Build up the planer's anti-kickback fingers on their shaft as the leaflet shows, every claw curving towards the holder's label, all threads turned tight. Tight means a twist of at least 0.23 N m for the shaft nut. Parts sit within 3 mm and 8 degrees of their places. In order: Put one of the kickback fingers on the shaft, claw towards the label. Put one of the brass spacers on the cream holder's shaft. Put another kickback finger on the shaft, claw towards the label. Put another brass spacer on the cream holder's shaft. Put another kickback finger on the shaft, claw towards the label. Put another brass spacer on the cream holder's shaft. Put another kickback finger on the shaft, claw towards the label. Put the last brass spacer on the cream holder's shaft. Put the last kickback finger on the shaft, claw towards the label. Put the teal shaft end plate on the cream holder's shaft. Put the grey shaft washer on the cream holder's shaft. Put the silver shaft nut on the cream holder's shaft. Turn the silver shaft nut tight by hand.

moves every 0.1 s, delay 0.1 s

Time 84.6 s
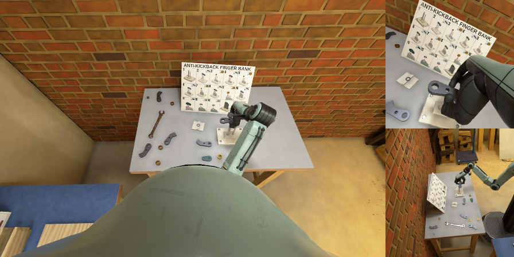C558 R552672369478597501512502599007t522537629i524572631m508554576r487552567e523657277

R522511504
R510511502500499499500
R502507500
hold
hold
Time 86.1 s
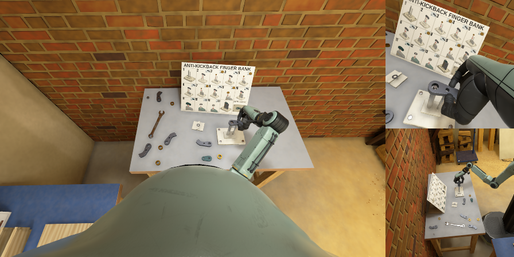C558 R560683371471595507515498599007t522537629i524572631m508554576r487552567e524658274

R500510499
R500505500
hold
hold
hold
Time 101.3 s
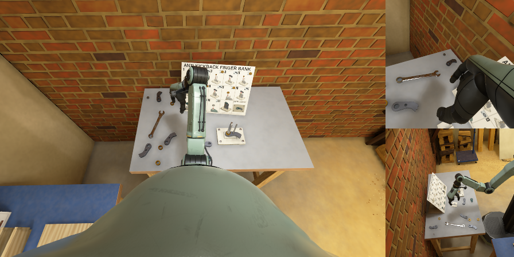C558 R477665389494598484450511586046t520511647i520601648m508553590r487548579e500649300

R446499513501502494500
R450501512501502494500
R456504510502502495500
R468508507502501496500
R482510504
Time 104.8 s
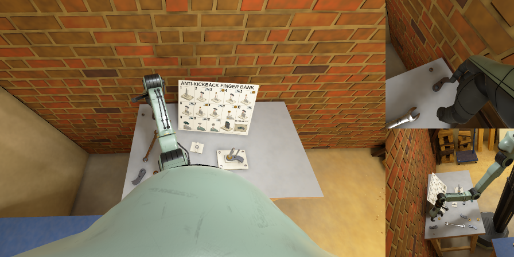C558 R445687397507599486456516589046t520511647i520601648m508553590r487548579e482647301

R499538500501499501500
R500529500
R501519499
R500509499
hold
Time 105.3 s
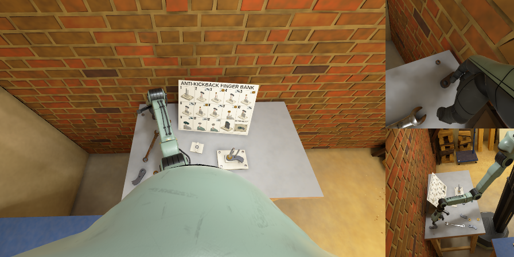C558 R444702397507599486456516588046t520511647i520601648m508553590r487548579e483648298

R500500500500500500500
hold
R500501501
R499505501
R498510500
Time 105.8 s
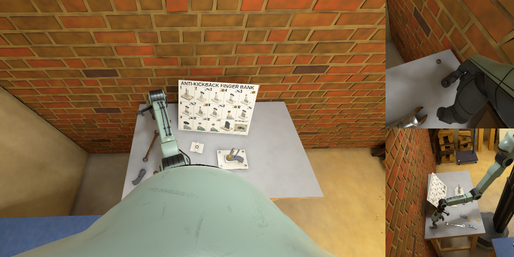C558 R444704397507599486456516588046t520511647i520601648m508553590r487548579e483648299

R497512500
R498512500
R499510500
R500508499
R502505494
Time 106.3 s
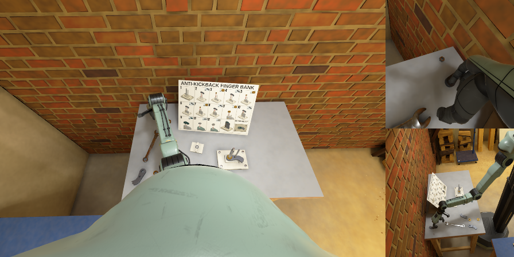C558 R443710397507599486456516588046t520511647i520601648m508553590r487548579e483648298

R502502487500501500500
R499500481i500499501
R494500478500501499500
R486501481500502499500
R481501487499502500500i500498500
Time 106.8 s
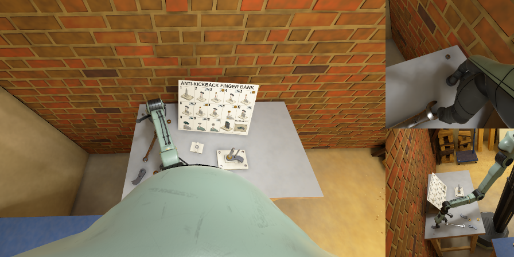C558 R441710388507599487458515589046t520511647i520601649m508553590r487548579e483653290

R478501494499501500500
R477501501499501500500
R478500509500502500500
R482499514500502500500
R486499514i500501500
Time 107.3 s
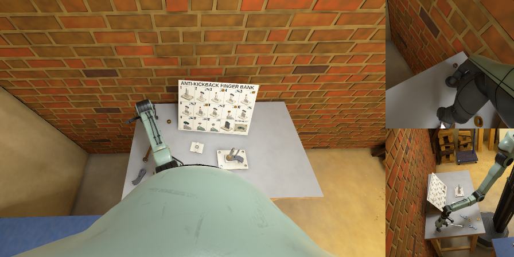C558 R429710390507599485461516591045t520511647i519599648m508553590r487548579e477649294

R491500511i500502500
R496498506
R500495501
R501490500i500502500
R501487500500501500500i500501500
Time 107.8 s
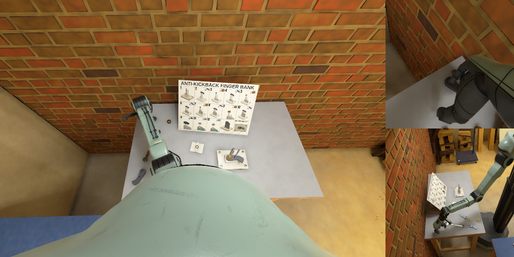C558 R427709393507599485461516591046t520511647i519600648m508553590r487548579e475647297

R500491500
R500497500500500500500
R500500500
hold
R500499500t500500499i500498497
R502494502501502501500t500504493i500494491
R504490506502504502500t501508486i501492486
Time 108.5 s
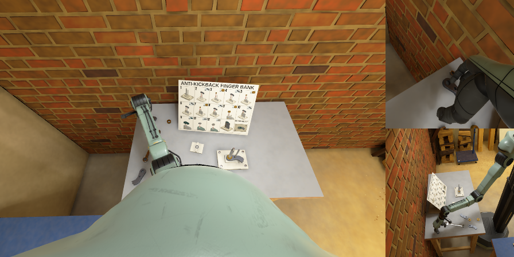C558 R427705393506599486462516591045t520512647i519599647m508553590r487548579e475647297

R510492515503506503500t502510483i502491486
R515498523504509504500t502510488i502491491
R515510523505510504500t502508494i502491496
R511520518505509504500t500504499i500498499
R506520509504506503500t500501500i500497500
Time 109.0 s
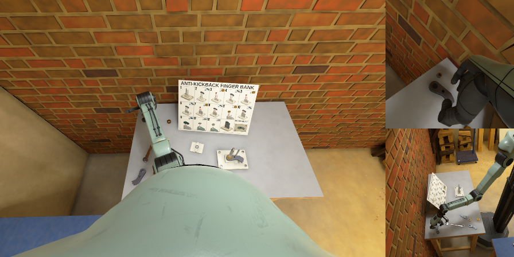C558 R432704402499600491473508596024t522526629i522585631m508553590r487548579e477647299

R502515502503504502500t500499500i500498500
R500508499t500501500
Rt500501500
Rt500504499i500497499m500500499r500500499
R500501500t500501500i500499500m500499500r500500501
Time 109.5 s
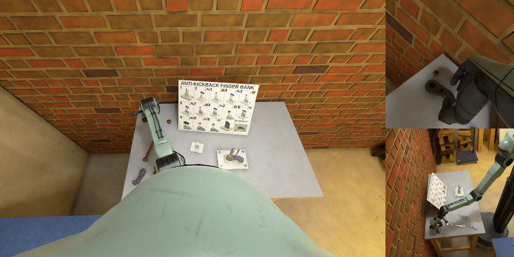C558 R434711404495600495479504598021t522528629i523582630m508553590r487548579e478648298

R499502500m500499500r500500501
R497506501t500501500i500502500m500500501r500500501
R495510503i500501500
R496512502
R497512502
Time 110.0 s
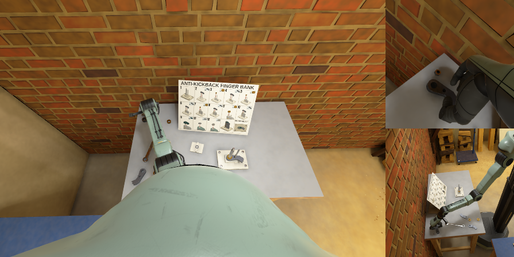C558 R432715405495600495479504598018t522530628i523582630m508552590r487548580e477646300

R499511500
R500509500
R500506500
hold
hold
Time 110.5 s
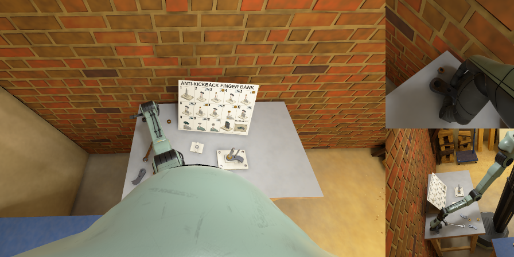C558 R432719406495600496479503598017t522530628i523581629m508552590r487548580e477645301

R500502499t500503500i500498501
R500501499t500504500i500496501
Rt500504500
Rt500503501i500496501
Rt500499500i501496500
Rt500497500i501496501
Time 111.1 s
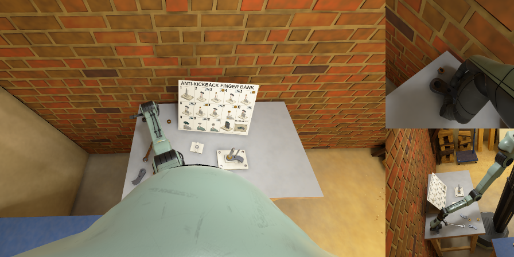C558 R432718405495600496479503598011t522534629i523577630m508552590r487548580e477646301

Ri501495501
Ri500496501
Ri500495500
Rt500504499i500498498m500500499r500500499
Rt501509497i501494496m500500496r500500497
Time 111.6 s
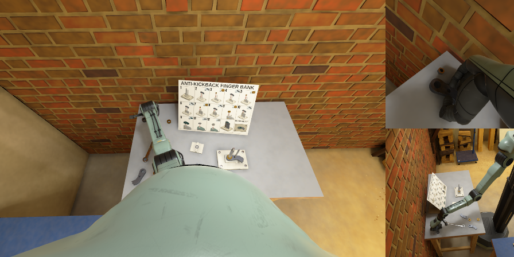C558 R432718406495600496479503598011t522531629i524570631m508552590r487548580e477645301

Rt501514495i502490494r500500496
Rt501513495i502488494m500500496r500500496
Rt501514494i503485493m500500496r500500496
Rm500500496r500500497
Rm500500496r500500497
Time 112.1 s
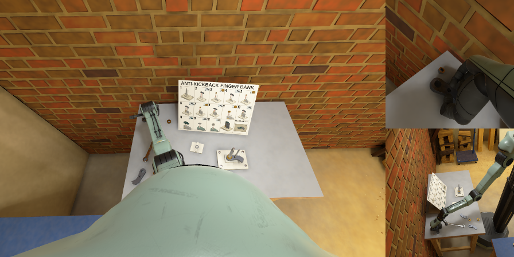C558 R432719405495600496479503598007t523536629i525571630m508553584r487548574e477646301

R500501500m500500496r500501497
R500498500
R501492499m500500496r500501497
R504484498
R509477496500501500500i502484491m500501497r500501497
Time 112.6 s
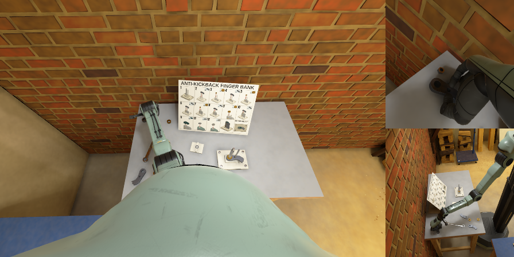C558 R432717405495600495479504598007t523536629i525571631m508553579r487549571e477646300

R519474490500502500500
R528472484500502500500
R536474480500502500500r500502499
R541476478500502500500
R543479477500502500500
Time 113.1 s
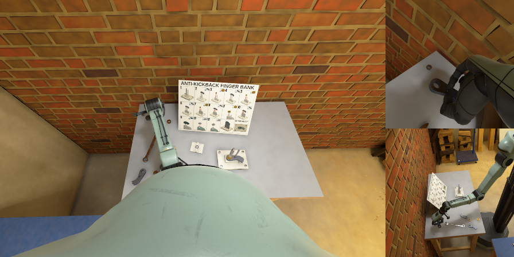C558 R444704398495600497482502598007t523536629i526571631m508554576r487551567e484653290

R544480476499502500500
R544481476499503499500
R544481476500503499500
R544482476500502500500
R544482476499502500500
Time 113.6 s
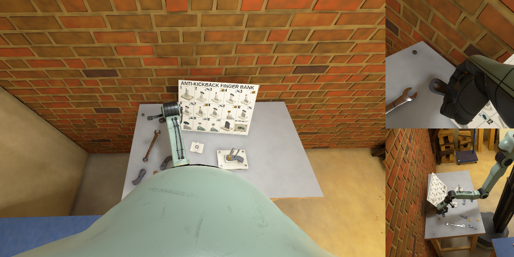C558 R467693385495600498487501599007t523536629i526571631m508554576r487552567e494660275

R544481476499503500500
R545481476
R545482476499502499500
R544482476499503499500
R544482476500503500500
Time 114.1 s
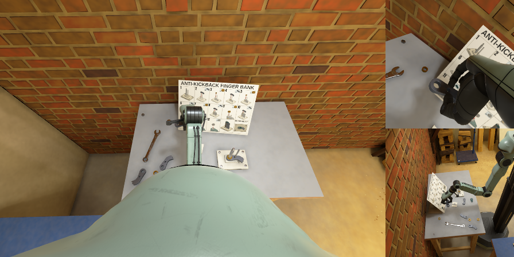C558 R491683371494600499491501600007t523536629i526571631m508554576r487552567e500663265

R545483476500502500500
R546485476499502499500
R546486475499503499500
R546488475500503500500
R546490475500502500500
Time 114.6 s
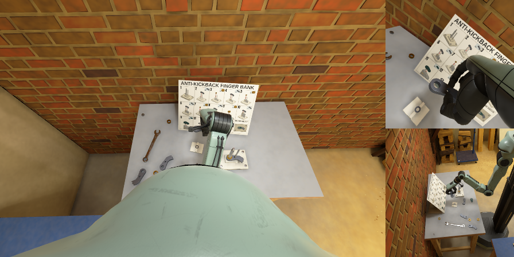C558 R516675358494600500496500600007t523536629i526571631m508554576r487552567e504664259

R547493475499502499500
R547495475499503499500
R547498475500503500500
R547501475500503500500
R543505476
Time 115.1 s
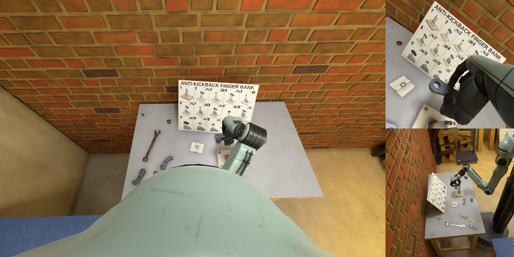C558 R543672342493600501502499600007t523536629i526571631m508554576r487552567e509664256

R537508480499502499500
R526510487
R514511493499502499500
R505507497500501499500
hold
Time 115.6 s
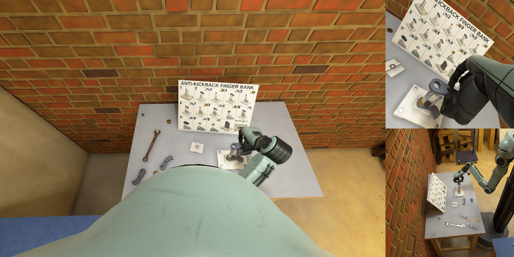C558 R557676335494600501505499600007t523536629i526571631m508554576r487552567e510664254

hold
hold
R501502500500503500500
R501505499500505500500
R500508499500505500500
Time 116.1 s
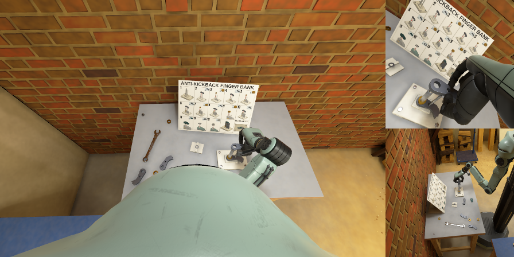C558 R558678334494600501508499600007t523536629i526571631m508554576r487552567e508665253

R499511499500503500500
R500513500t502513494
R501514500
R500513500
R500511499
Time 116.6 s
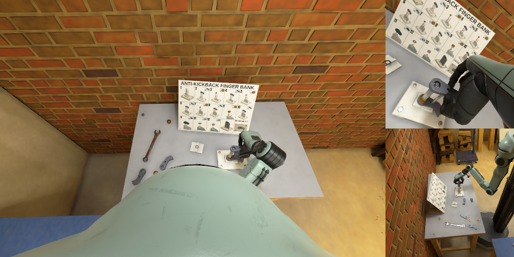C558 R558684334494600502511499599007t523536629i526571631m508554576r487552567e506665251

R500506499
hold
R500500500
hold
R500501500
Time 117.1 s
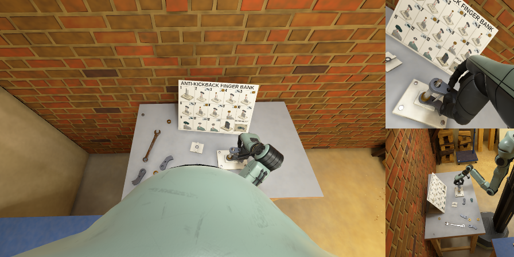C558 R558687334494600502511499599007t524536629i526571631m508554576r487552567e505665249

R500507500
R500515500
R500523500
R500528500
R500526500
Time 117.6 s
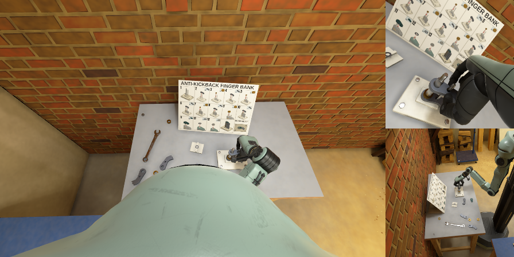C558 R558697334494600501511499599007t524536629i526571631m508554576r487552567e502665247

R500521500
R500515500
R500511500
R500505500
hold
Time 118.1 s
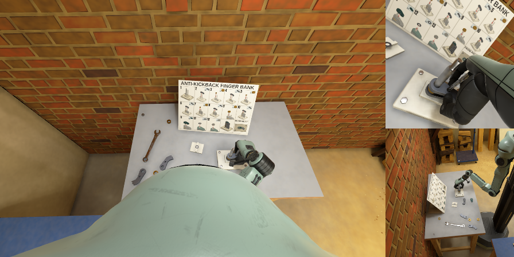C558 R558705334494600502511499599007t524536629i526571631m508554576r487552567e501665246

R500499500
hold
R500500500t502510496i501488493
R500500500500501500500t501504499i500496498
R500499500t500499500i500501500
R500498500
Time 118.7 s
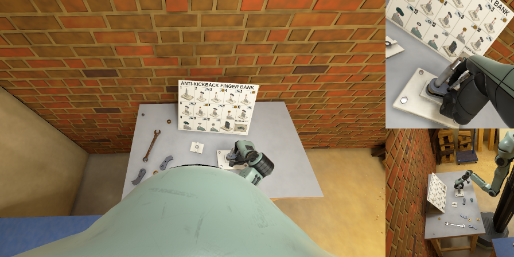C558 R558705334494600502512499599007t524536629i527571631m508554576r487552567e500665246

R500498500t500499500i500501500
Rt500499500i500501500
Rt500496500i500503500
Rt500493501i499508499m500499504r500498504
Rt499496499i498507499m500498508r500498506
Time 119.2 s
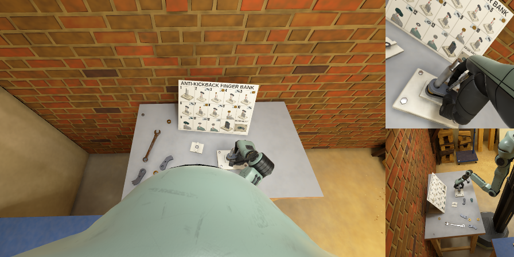C558 R558705334495600502512499599011t524533630i526574632m508554576r487552567e500665246

Rt499500499i498504499m500498509r500499506
R500498500t499501499i498502500m500500508r500499507
R500491500i498502500m500501506r500499506
R500482500t500501500r500498505
R500471500
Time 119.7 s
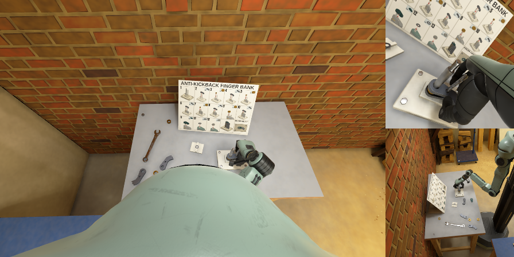C558 R558702334495600502512499599018t523530629i523581631m508552588r487549578e501665246

R500462500t500501500
R500457500r500500501
R499455502
R498457512500505501500
R495462523500511501500
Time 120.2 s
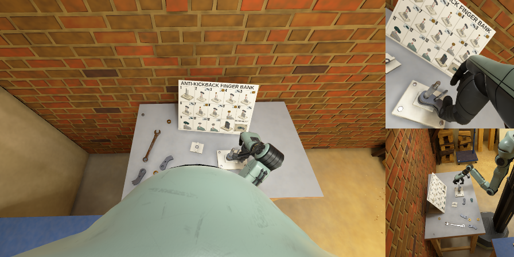C558 R558680335495600502513498599017t523531629i523582631m508552589r487548580e508665253

R481474528500514500500
R467487529500513500500
R458498526500511500500
R455505522500509500500
R454508520500509499500
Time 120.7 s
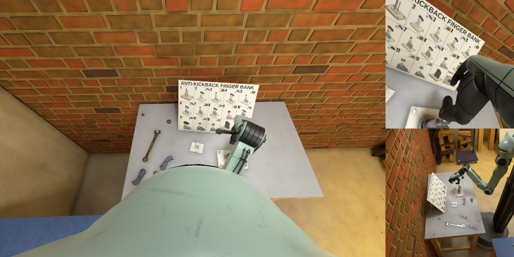C558 R545671348495600503534499594017t523531629i523582631m508552589r487548580e507664257

R454508520501508500500
R454508520501508500500
R453508521500508500500
R452508522500508500500
R451508522500509500500
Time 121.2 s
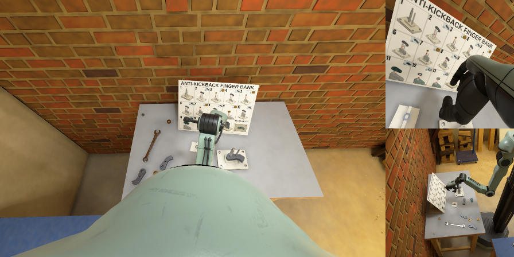C558 R520675360497600503549499587017t523531629i523582631m508552589r487548580e501664258

R451508522501509501500
R450509523501509501500
R450508523500509500500
R450508523500509500500
R450508523500509501500
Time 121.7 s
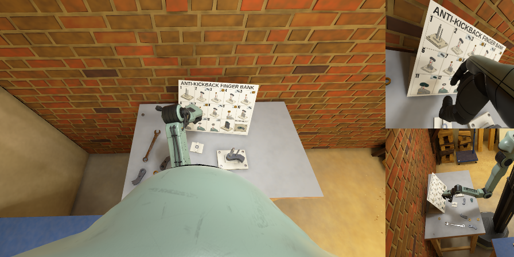C558 R493680373498600504564498577017t523531629i523582631m508552589r487548580e494662269

R450508522500509501500
R450508522500509500500
R450508522500508500500
R454508522500508500500
R459510521500509500500
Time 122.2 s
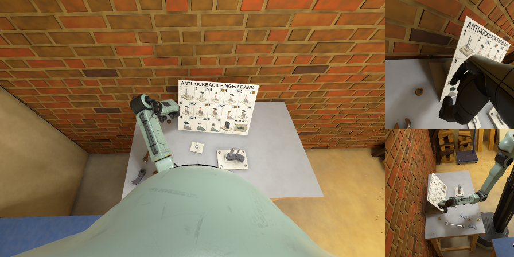C558 R465685385499600504577498564017t523531629i523582631m508552589r487548580e480654286

R468515519500509501500
R494527515500510501500
R518539511500511501500
R526542508501510501500
R521538506501508501500
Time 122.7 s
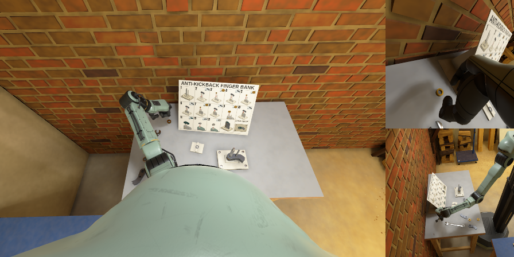C558 R456698395500600503587498548017t523531629i523582631m508552589r487548580e471645298

R511529503
R504519501500501500500
R501509499
hold
hold
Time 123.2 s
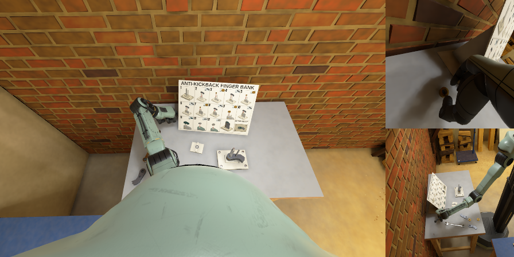C558 R462711396500600503591498542017t523531629i523582631m508552589r487548580e472644301

hold
R501505503
R502510505501500500500
R503512505
R502512503
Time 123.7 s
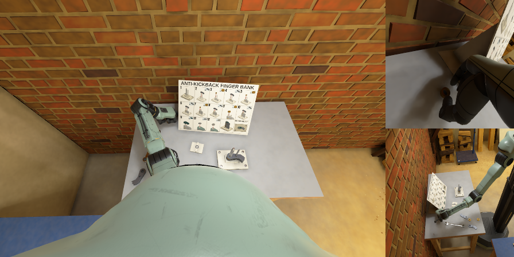C558 R462713397500600504591498542017t523531629i523582631m508552589r487548580e472643302

R501510502
R500508501
R500505500
hold
hold
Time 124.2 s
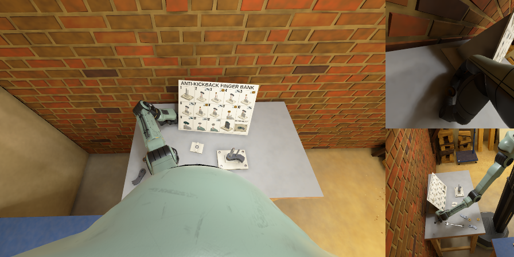C558 R463718398500600504591498542017t523531629i523582630m508552589r487548580e472642303

R500502500t500503500i501496500
R500503500t500505500i501495500
hold
Ri500495500
Ri500495500
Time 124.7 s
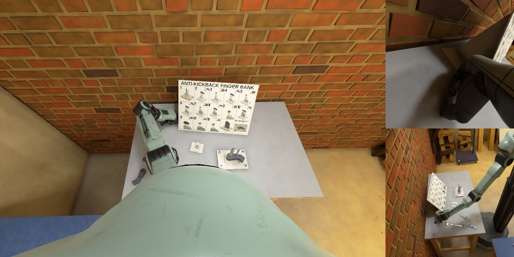C558 R462719399500600504591498542011t522535629i524577630m508552589r487548580e472642304

Rt500498500i500499500
Rt500503499i500496499m500500498r500500498
Rt500507498i501494498m500500496r500500496
Ri501493497
Rt501507498i501494498m500500496r500500496
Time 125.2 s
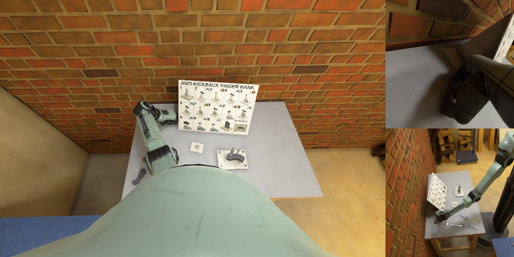C558 R462719398500600504591498542003t522539627i524570629m508552586r487548577e472642304

Ri501496499m500500496r500500497
Rt500504499m500500496r500500497
Ri500498500r500500497
Rt499499501i499502501m500500501r500501500
Rt499492502i498510502m500500503r500500504
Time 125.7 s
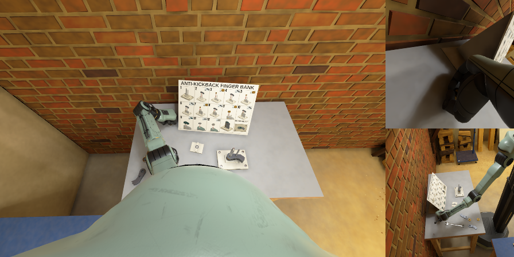C558 R462719398500600504591498542000t523545625i525565627m508552581r487548572e472642303

R500499500t500488503i498514503r500500507
R500499500t500489502i498513502m500500503r500500506
Rt500491502i499509502m500500506
R500500500i499506501r500500501
Rt500496501
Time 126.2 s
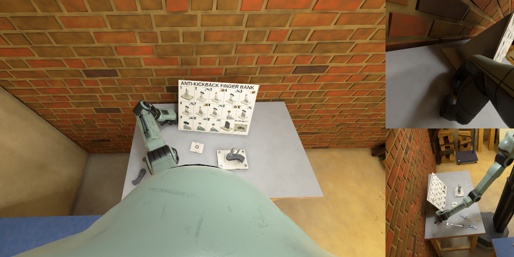C558 R462719398500600504591498542016t522531629i523581630m508552589r487549580e472642303

Ri500502500
R500500499t500501500i500499500
R500493499t500501500
R499485499i500499500
R498482496
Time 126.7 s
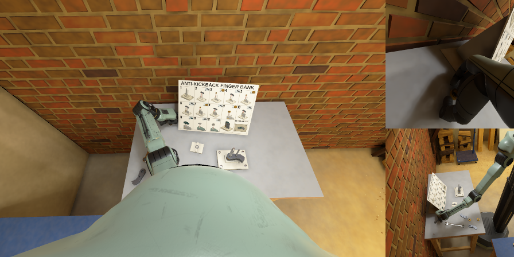C558 R462716398500600504591498542017t522531629i523581630m508552590r487549580e472643303

R497485494i500501500
R498492495
Rt500499500
Rt500499500
hold
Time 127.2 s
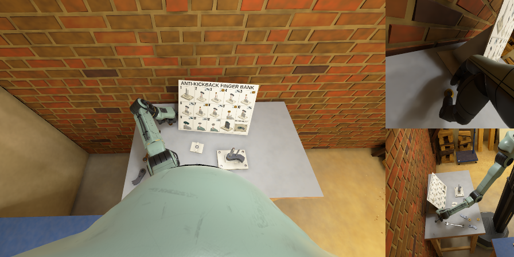C558 R461711396500600504591498542017t522531629i523582630m508552590r487549580e473645300

hold
R500499500
hold
R500499501
hold
hold
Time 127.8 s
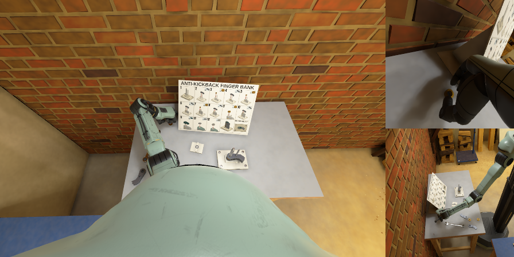C558 R461711396500600504591498542018t522531629i523582630m508552590r487549580e472645300

hold
R501500498500502500500
R503500496500505500500
R504500494500507500500
R505500492500508500500
R504500493499507500500
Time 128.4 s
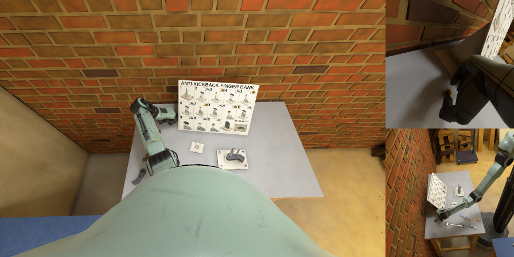C558 R463711395500600504593498536018t522531629i523582630m508552590r487549580e472644300

R502500496499505500500
R501499498
R501500499
hold
R500500500
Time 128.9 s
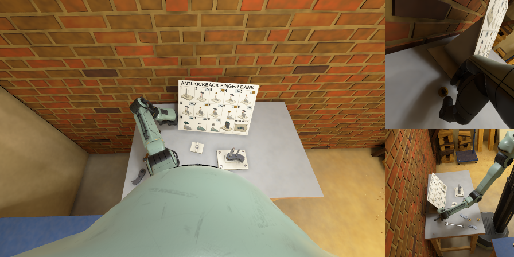C558 R464711393501600504596498529018t522531629i523582630m508552590r487549580e472644301

hold
hold
R500501500
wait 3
R502505503
R503510505
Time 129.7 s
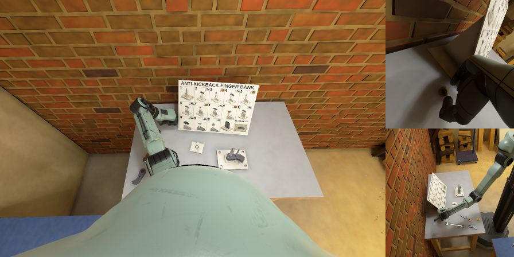C558 R464711393501600504596498529018t522531629i523582630m508552590r487549580e472644301

R503512504
R502511503
R501510502
R500508501
R500505500
